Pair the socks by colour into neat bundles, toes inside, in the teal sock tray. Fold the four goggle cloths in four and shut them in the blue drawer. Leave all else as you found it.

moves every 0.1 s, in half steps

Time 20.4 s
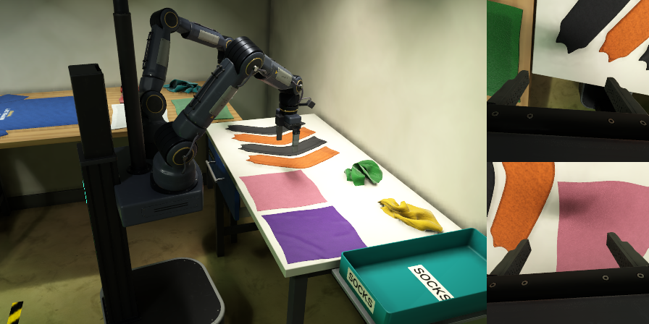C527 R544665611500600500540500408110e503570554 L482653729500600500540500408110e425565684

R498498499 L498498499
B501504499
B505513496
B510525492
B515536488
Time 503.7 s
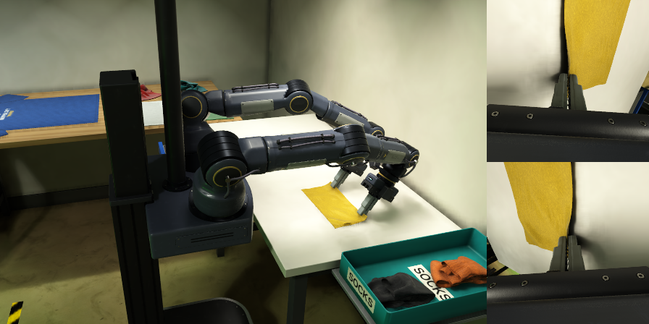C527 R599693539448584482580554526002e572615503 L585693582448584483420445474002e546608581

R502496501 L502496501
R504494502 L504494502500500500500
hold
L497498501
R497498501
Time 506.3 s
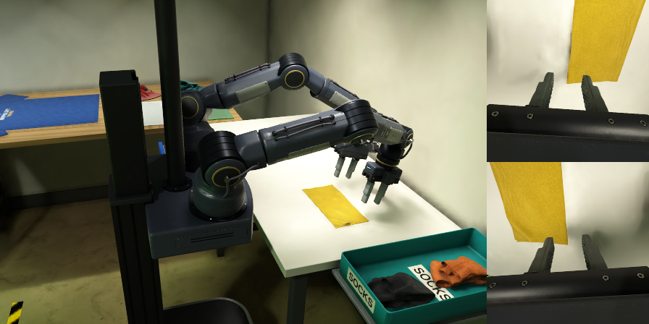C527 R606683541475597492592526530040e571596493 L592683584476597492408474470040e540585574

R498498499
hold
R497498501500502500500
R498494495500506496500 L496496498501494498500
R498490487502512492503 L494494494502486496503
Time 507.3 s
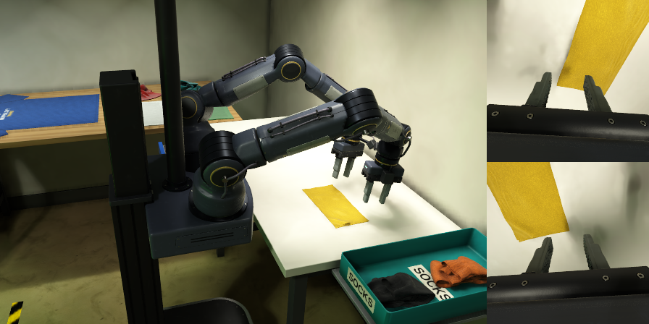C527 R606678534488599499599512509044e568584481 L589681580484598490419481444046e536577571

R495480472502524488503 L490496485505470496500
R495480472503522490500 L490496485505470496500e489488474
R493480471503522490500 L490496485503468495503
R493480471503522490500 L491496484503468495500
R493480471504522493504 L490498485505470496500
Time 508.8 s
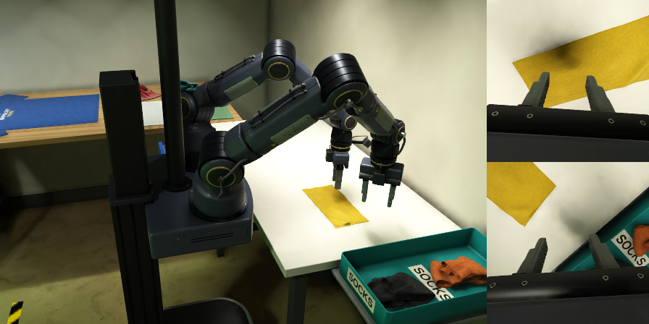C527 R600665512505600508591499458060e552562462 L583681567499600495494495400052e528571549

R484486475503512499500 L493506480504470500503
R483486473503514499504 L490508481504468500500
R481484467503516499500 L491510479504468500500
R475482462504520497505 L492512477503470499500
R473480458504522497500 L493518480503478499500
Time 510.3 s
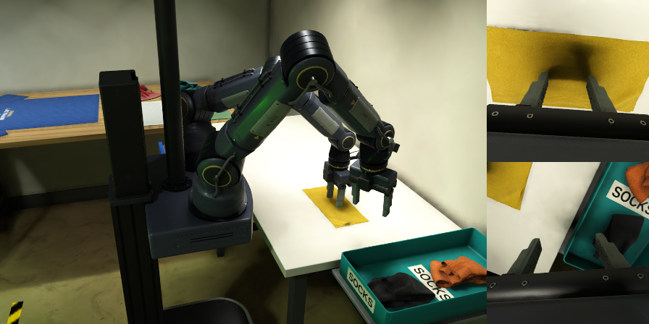C527 R590658493512598512572500431081e533549452 L581692557500600500531500405055e527580538

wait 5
R498498504 L499498502
hold
hold
hold
L497504501
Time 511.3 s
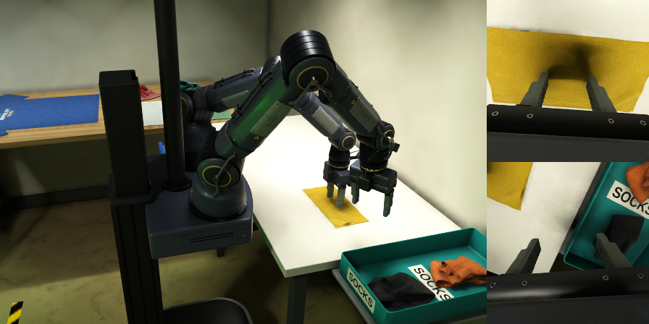C527 R590658493512598512572500431081e533549452 L581692557500600500531500405055e527580538

L497512501
L497514501
L499510502
L499506502
hold
hold
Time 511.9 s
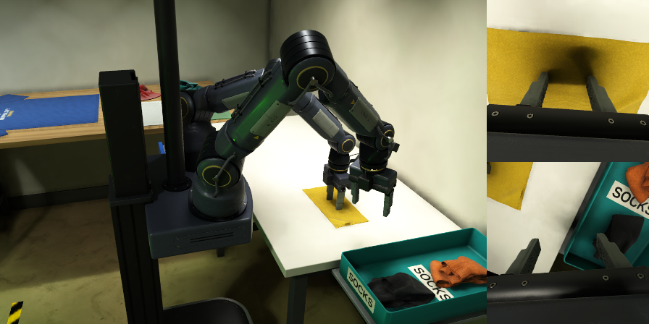C527 R590658493512598512572500431081e533549452 L581695557500600500530500405055e528582538

L497502501500500500490
L497502501500500500490
L497502501500500500490
hold
L497502501500500500492
hold
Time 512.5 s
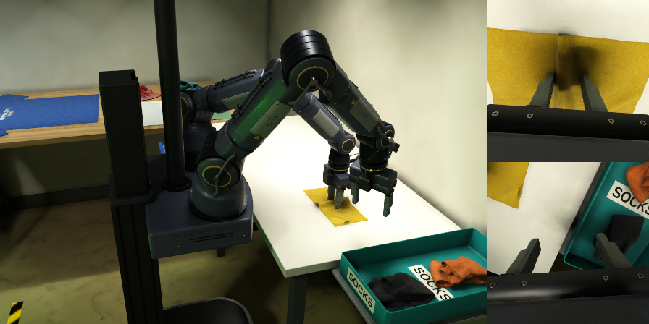C527 R590658493512598512572500431081e533550452 L581695557500600500531500405037e528582538

hold
hold
L497502501500500500490
L497502501500500500490
L496502503500500500490
Le500508496
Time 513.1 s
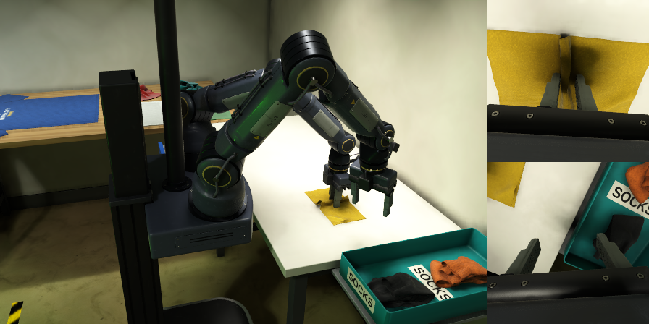C527 R590658493512598512572500431081e533550452 L581695557500600500531500405018e528582538

L497502501
hold
L497502501500500500491
L497502501500500500491
L497502501500500500495
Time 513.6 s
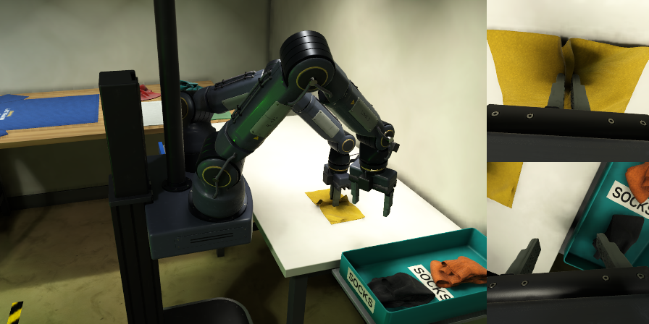C527 R590658493512598512572500431081e533550452 L581695557500600500531500405008e528582537

hold
hold
hold
hold
hold
L497492501
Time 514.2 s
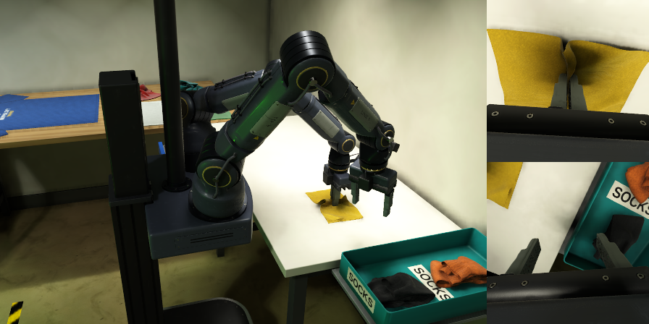C527 R590658493512598512572500431081e533550452 L581695557500600500531500405003e528582537

L497482501500500500490
L497468501
L497456501
L497448501
L497444501
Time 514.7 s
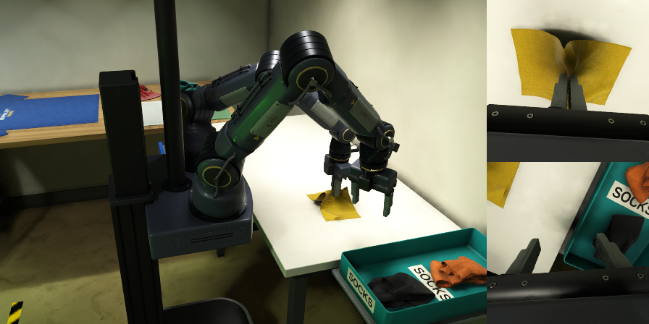C527 R590658493512598512572500431081e533550452 L581684557500600500531500405002e524576537

L497438505
L493434508e477468501
L486436513e474466502
L479442523e475462509
L467454539e477460517
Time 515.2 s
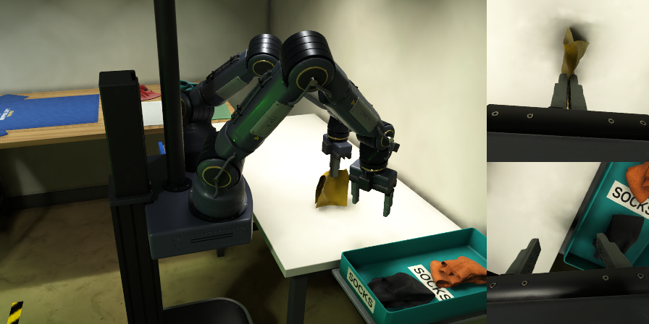C527 R590658493512598512572500431081e533550452 L578668561500600500531500405002e517566539

L457470554500502500500e482462524
L452480563e484466530
L452486563e487470532
L451490565e489472533
L451492565500502500500e493476535
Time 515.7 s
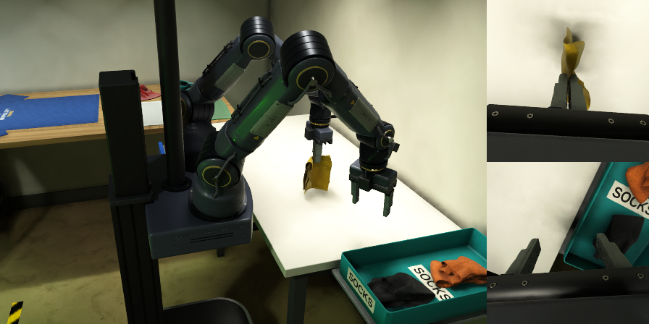C527 R590658493512598512572500431081e533550452 L565663578500600500530500404002e512556547

L453494566e493478535
L454496564
L462498550
L472498535
L485498519
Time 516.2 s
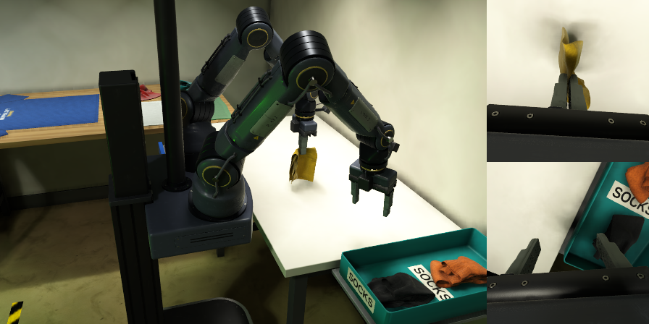C527 R590658493512598512572500431081e533550452 L555663591500600500529500404002e510550556

L493498508500502500500
hold
hold
L498500499
hold
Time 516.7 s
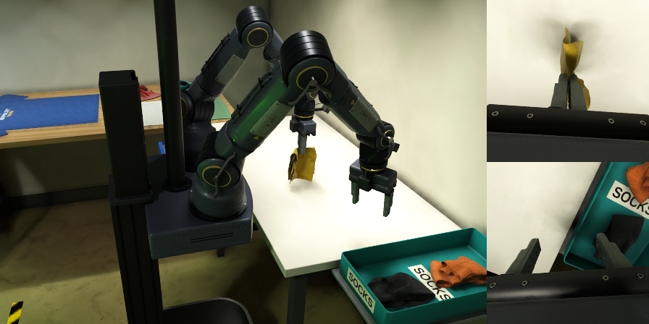C527 R590658493512598512572500431081e533550452 L555663592500600500528500404002e510550557

L498500499
hold
hold
hold
hold
hold
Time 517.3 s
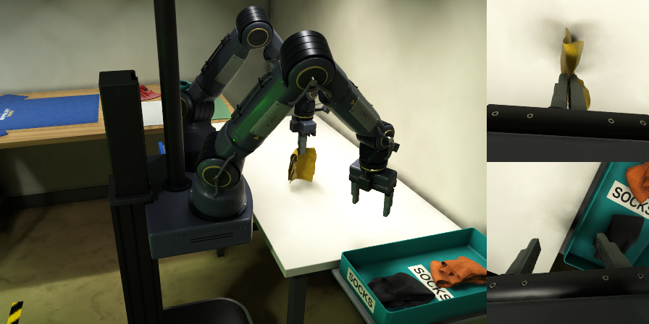C527 R590658493512598512572500431081e533550452 L555663591500600500528500404002e510550556

L486498517
L473498538497500501500
L457500559494500499500
L445500572492500498500e493482567
L437500575492500498500
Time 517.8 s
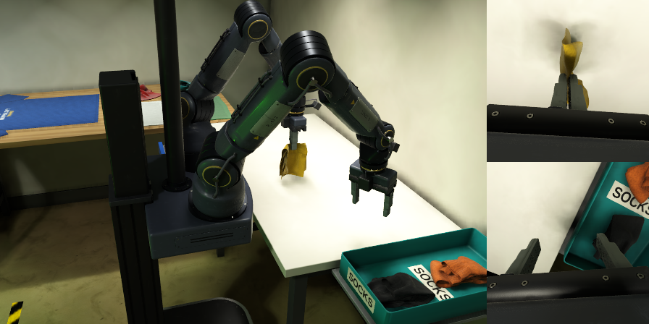C527 R590658493512598512572500431081e533550452 L548663601501600497528497404002e509547567

L430498574495500497500
L427498567493500496500
L423500563492500498500
L417500557489500499500e471488566
L414498549489500499500
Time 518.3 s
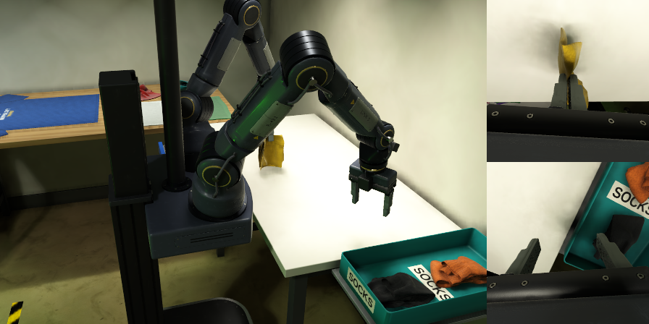C527 R590658493512598512572500431081e533550452 L526663621504599488528487405002e500542588

L412500536490500497500
L408500527488500496500
R498498499 L404502518488500498500
L400502512489500499500
L399504507489500499500e458498536
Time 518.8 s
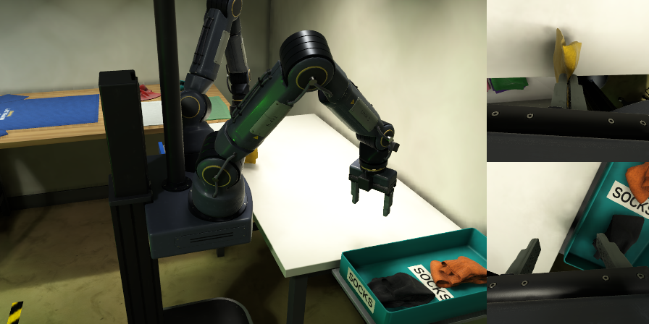C527 R590658493512599512572500431081e533550452 L504664628507597478527477407002e486539603

L403506502488500498500e468504535
L405508499488500498500e473508538
L404512496488500498500e483512541
L411524493488500496500e501524553
L428538490488500496500
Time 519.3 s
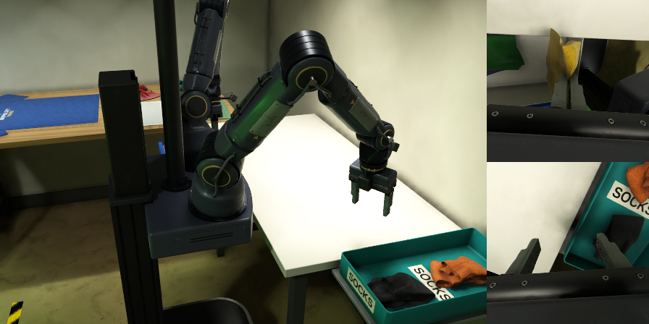C527 R590658493512598512572499431081e533550452 L475667627511593466526464410002e479542615

L454554489491500500500
L476566489496500500500
L487572486498500499500
L492574486498500499500
L496572486498500499500e513572564
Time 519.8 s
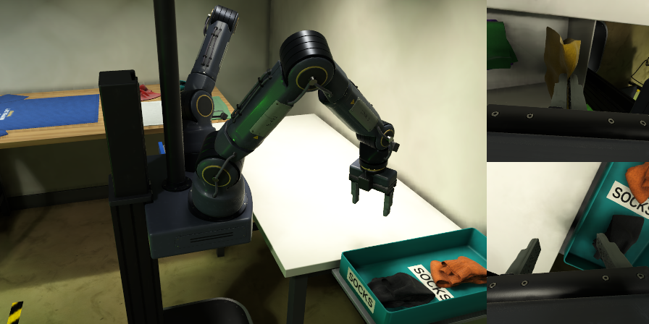C527 R590658493512598512572499431081e533550452 L468686624511591461526459412002e485559636

L498570487498500499500e510572558
L501564482496500498500
L502554479
L504550475498500499500
L506546472496500500500
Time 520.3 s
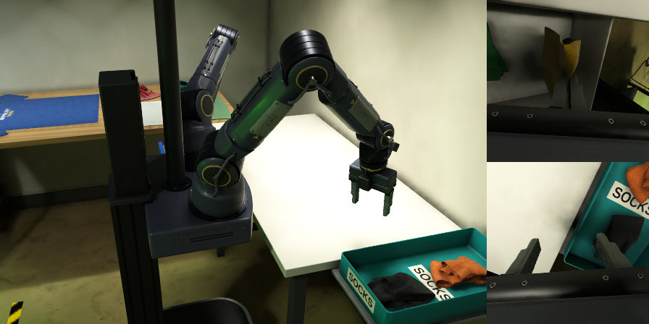C527 R590658493512599512572499431081e533550452 L469703619512590458525456414002e485576649

L508546473
L507548474496500498500
L502548483e494556524
L498548495496498498500
L496542512496500498500
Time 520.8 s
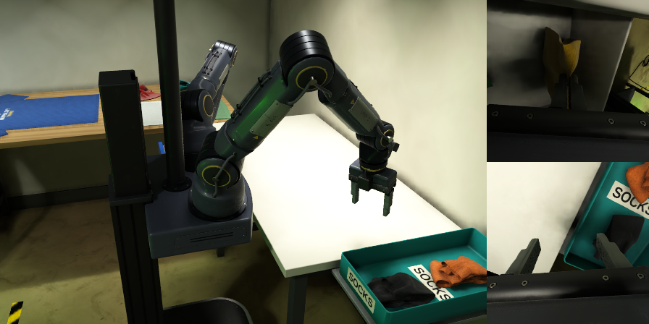C527 R590658493512599512572499431081e533550452 L470717614513588455525453416002e484592656

L493538521496500498500
L490536527
L488534530498500499500
L490536531
L492536527498500499500
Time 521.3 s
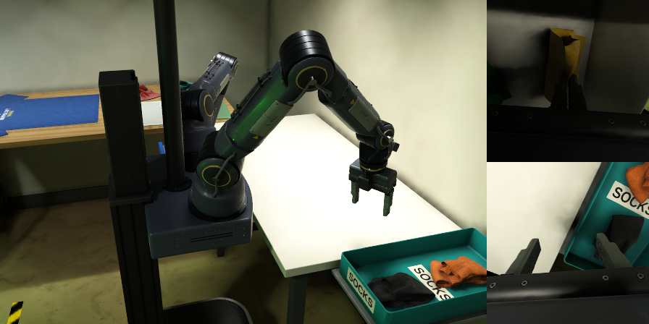C527 R590658493512599512572499431081e533550452 L468728621514587452524450417002e484603658

L490534527498500499500
L489536528498500499500
L489536528
L492534527
L493528521500500500500e507534499
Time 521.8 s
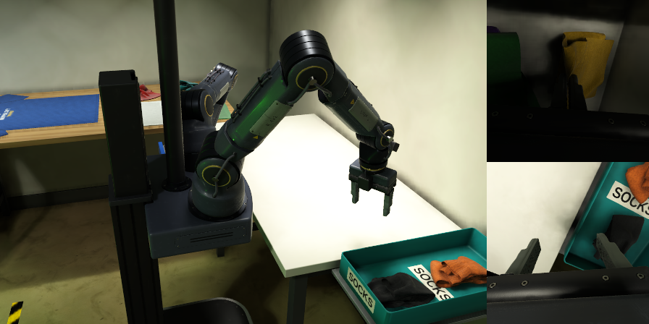C527 R590658493512599512572499431081e533550452 L466738629515586451524449418002e484614659

L494520515e508526498
L498510508500500500500e500510500
Le497500501
hold
hold
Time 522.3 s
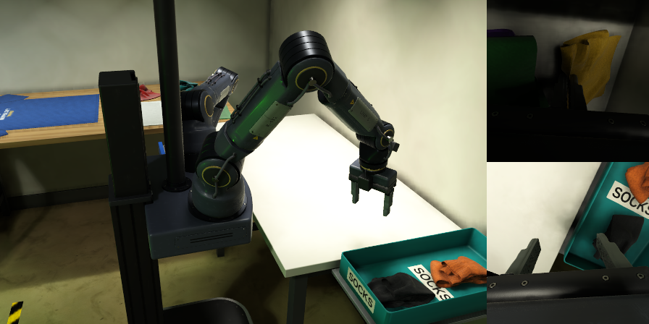C527 R590658493512598512572499431081e533550452 L465740631515585450524448418002e484617659

L498498504
L498492504500500500500
L497484505496500498500
L495480509495500497500
L494486515494500499500
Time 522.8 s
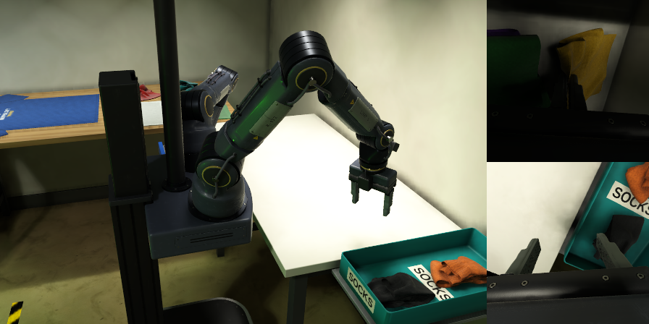C527 R590658493512599512572499431081e533550452 L465737633515584448524446419002e484615659

L493496517494500499500
L494502515495500497500
L496504512496500498500
hold
hold
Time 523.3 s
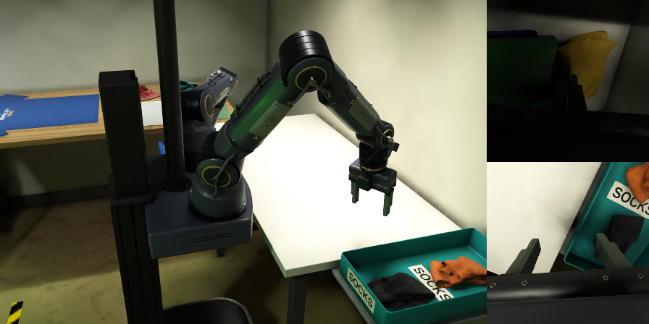C527 R590658493512599512572499431081e533550452 L464737636516582445523443421002e483617660

hold
L500502496500500500513
L501504494
L500502496
hold
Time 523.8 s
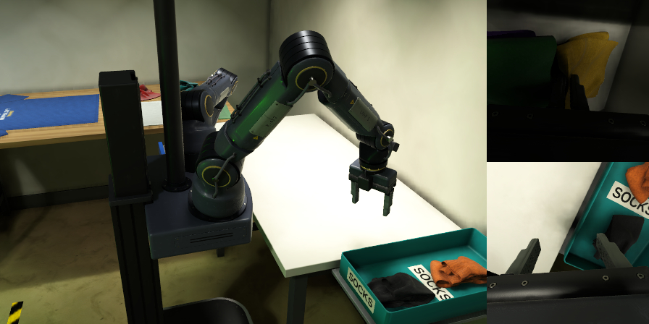C527 R590658493512599512572499431081e533550452 L464738636516582445523443421013e484618660

hold
hold
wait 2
L498494504
L496490507502500501500
L495484509504500500500
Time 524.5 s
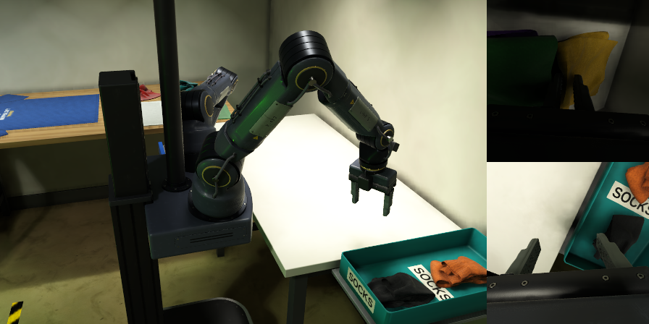C527 R590658493512599512572499431081e533550452 L464737637516582445523443421015e484617660

L494478511508500502506
L494472515514500503500e506460497
L493470517519500506514e510450494
L492468514526500507500e504438493
L493464510530500507523
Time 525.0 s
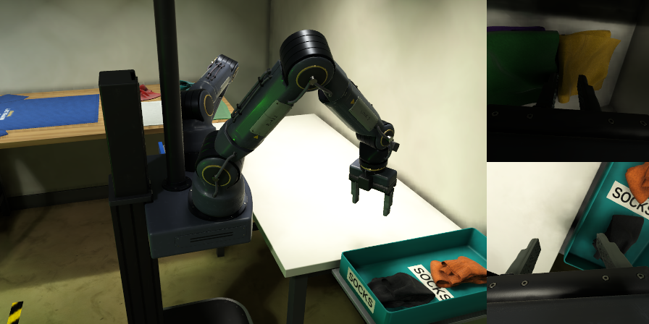C527 R590658493512599512572499431081e533550452 L462729641512592462526460412035e484605659

L492452502532500508500
L491438495531500510508
L490430485529500509500
L488430480524500506503
L489442478515500506500e433426473
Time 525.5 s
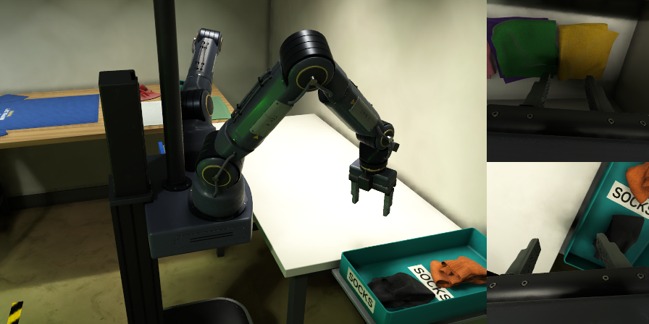C527 R590658493512599512572499431081e533550452 L459712638504599487528486405050e470579653

L493460483509500505500e449454477
L497480489e468478487
Le488494496
Le499502502
L500500500501500498500e502502501
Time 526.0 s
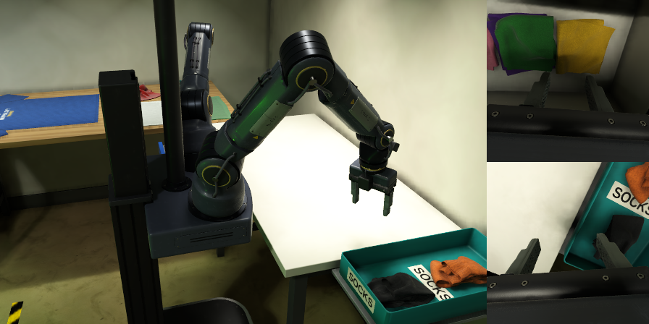C527 R590658493512599512572499431081e533550452 L459708637503599490528489405050e463572650

hold
hold
L498506512505500496500e495508504
L500516525507500490503e524522511
L502524533508498489500e584542516
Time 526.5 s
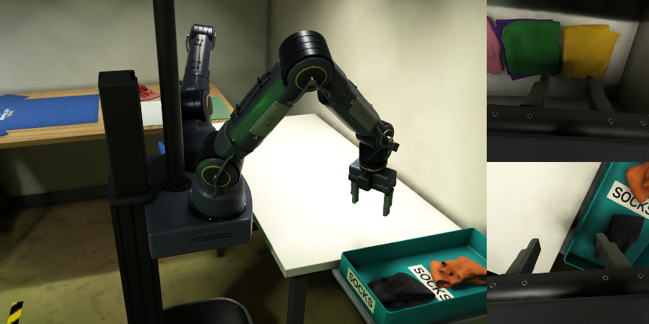C527 R590658493512598512572499431081e533550452 L459711640508599493528491404050e465574651

L505528541511498488500e621562516
L507530547514500487505e610574512
L509536550514500487500e577578510
L513544548513500489500e544574510
L517552541509500491500e523562512
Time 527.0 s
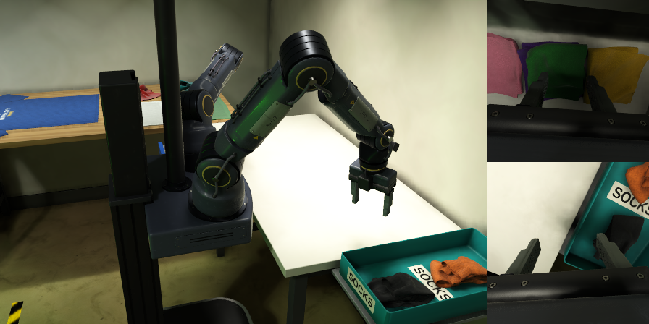C527 R590658493512599512572499431081e533550452 L462721653519598504528499404055e488594655

L518552535
L518546526
L517540518
L515534510
L511530506
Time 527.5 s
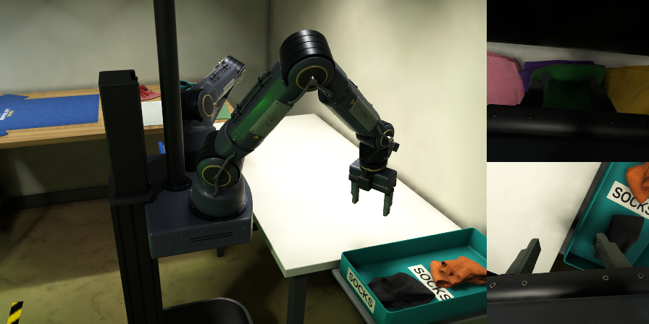C527 R590658493512599512572499431081e533550452 L467733659520598505528499404055e491605657

L505526503
L503520499
L502518501
L502516501
L501512498
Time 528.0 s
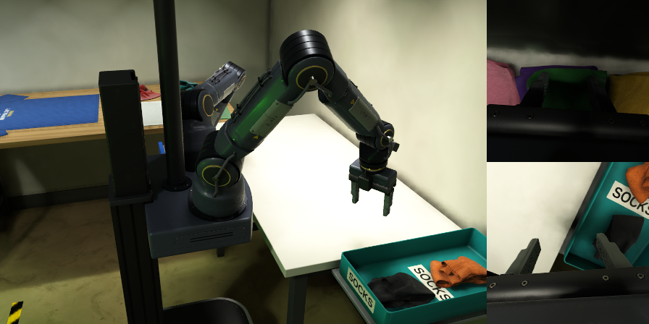C527 R590658493512599512572499431081e533550452 L468739660520598505528499404055e491611657

L501510498501500498500e511518497
hold
hold
hold
L498494499
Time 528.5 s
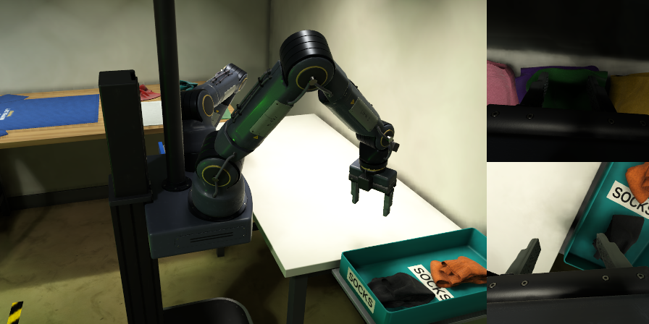C527 R590658493512599512572499431081e533550452 L468740660520598505528500404055e493613657

L496484498
L495474497
L492462498
L488450496
L485442494499498502500
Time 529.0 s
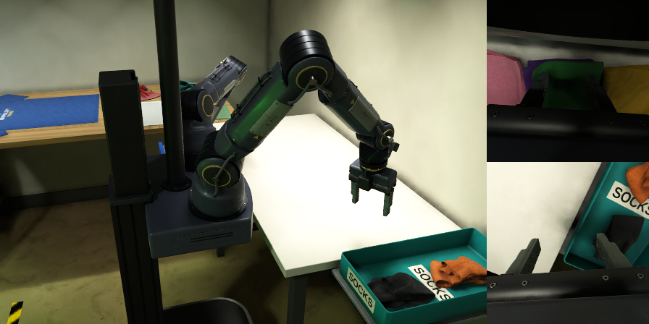C527 R590658493512599512572499431081e533550452 L466730659520598506528500404055e492605656

L482438495500498504500
L477436497499496506500
L475438496496494507500
L473438495496494507500
L471440495497494510500
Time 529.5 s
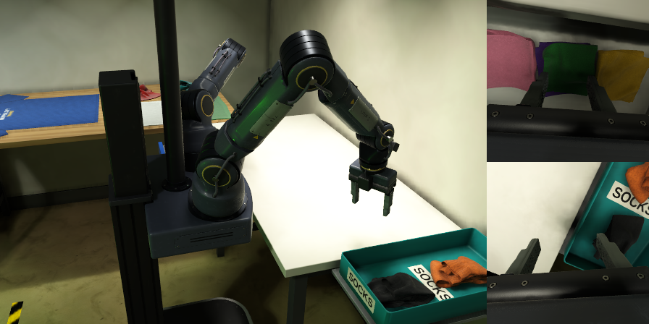C527 R590658493512599512572499431081e533550452 L460713658513599504533500405055e491589652

L470442497496494512500
L474452497497494510500
L481466497497496505500
L488482496498498504500
hold
